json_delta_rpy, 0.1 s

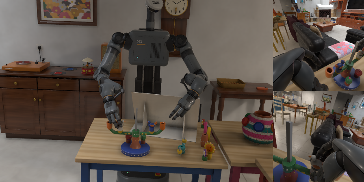R 692 -123 153, 11 41 -91, 99 2 13, 36, tips 17 21 124, 26 73 125, 6 73 125, -13 39 68. L 658 170 216, -10 -55 -83, -99 17 1, 55, tips 17 -11 124, 27 -82 125, 6 -83 124, -13 -40 67. Base. Camera 2115 69 754, -96 -7 -28, -8 100 3

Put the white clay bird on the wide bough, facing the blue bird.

{}
